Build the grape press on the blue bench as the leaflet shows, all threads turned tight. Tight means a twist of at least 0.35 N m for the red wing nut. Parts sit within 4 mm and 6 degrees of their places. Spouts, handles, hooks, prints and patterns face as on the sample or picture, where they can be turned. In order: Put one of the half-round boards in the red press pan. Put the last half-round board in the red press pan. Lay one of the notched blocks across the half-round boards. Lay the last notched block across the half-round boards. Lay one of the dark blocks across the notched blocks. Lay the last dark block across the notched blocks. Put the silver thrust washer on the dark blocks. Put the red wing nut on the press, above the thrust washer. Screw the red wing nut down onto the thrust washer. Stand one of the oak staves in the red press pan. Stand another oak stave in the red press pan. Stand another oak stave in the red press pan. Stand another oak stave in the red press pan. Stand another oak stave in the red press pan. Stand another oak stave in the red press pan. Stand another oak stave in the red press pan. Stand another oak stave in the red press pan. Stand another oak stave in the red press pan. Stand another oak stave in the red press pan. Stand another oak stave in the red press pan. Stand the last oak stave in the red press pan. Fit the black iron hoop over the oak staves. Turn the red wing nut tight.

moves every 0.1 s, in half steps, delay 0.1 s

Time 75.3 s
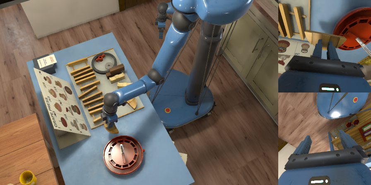C559 R535888607500600500492500400094e614818601 L451860411486598488543495410021e517825468

L509514390509524484500
L513522407510522485500
L517526430510516488500
L520526454506510492500
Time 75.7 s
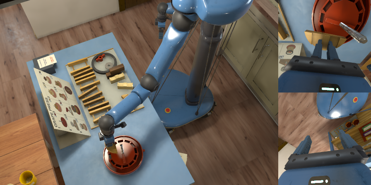C559 R535888607500600500492500400094e614818601 L453863386496600496526497403021e507810449

L518524473504506495500
L513518485
L509512492
L505508497
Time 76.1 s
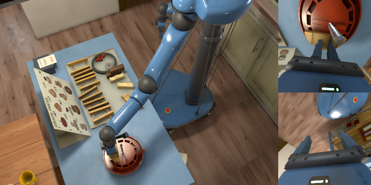C559 R535888607500600500492500400094e614818601 L457868378500600500520500402021e506801441

hold
hold
L500498500
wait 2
L503506500
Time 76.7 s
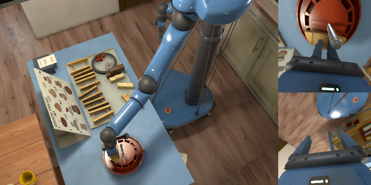C559 R535888607500600500492500400094e614818601 L457869378500600500520500402021e506801441

L508514499
L514522499
L517524499
L513520500
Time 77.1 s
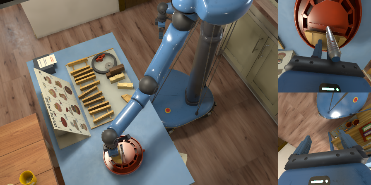C559 R535888607500600500492500400094e614818601 L459873378500600500521500402021e507802441

L507514501
L502508501
hold
hold
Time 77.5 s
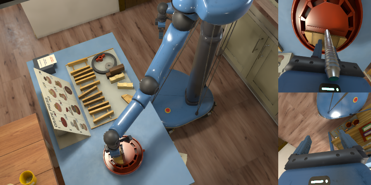C559 R535888607500600500492500400094e614818601 L461876377500600500520500402021e508802441

L500502500500500500510
L500502500500500500507
hold
hold
L500500500
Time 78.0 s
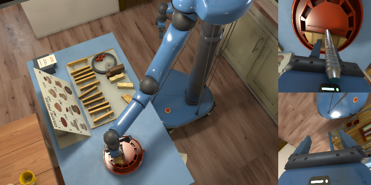C559 R535888607500600500492500400094e614818601 L461876378500600500520500402028e508802441

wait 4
R500496500 L500496500
R500484500e498484499 L500484500e500486500
R500468500e498468499 L500468500e500468500
R500454500e500458500 L500452500e502460501
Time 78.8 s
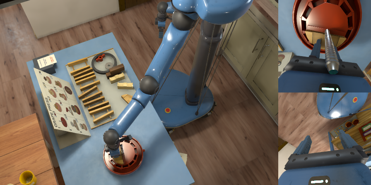C559 R535885607500600500492500400094e614817601 L461873377500600500520500402028e508802441

R502450501e501458498 L502448501e502462501
R502454501e501458498 L502454501e502462501
R500458500e500460500 L500458500e500460500
R500460500e500460500 L500460500e500460500
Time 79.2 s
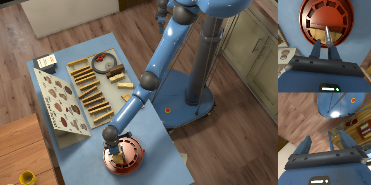C559 R535875607500600500492500400094e614808601 L461863378500600500520500402028e508793441

R500462500e500460500 L500462500e500460500
R500472500e497462500 L500472500e498456499
R500488500e497476500 Le498470499
hold
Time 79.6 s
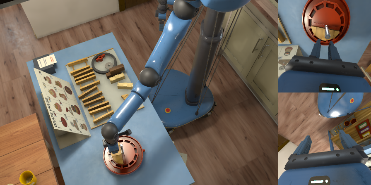C559 R535868607500600500492500400094e614799601 L461856377500600500520500402028e508784441

hold
hold
hold
L499494502
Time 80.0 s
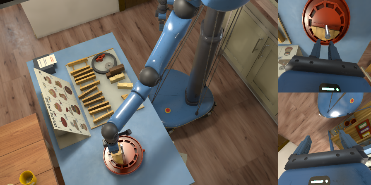C559 R535868607500600500492500400094e614798601 L461856377500600500520500402028e508783441

L496488507
L491488529
L491494555500500500506
L501508589
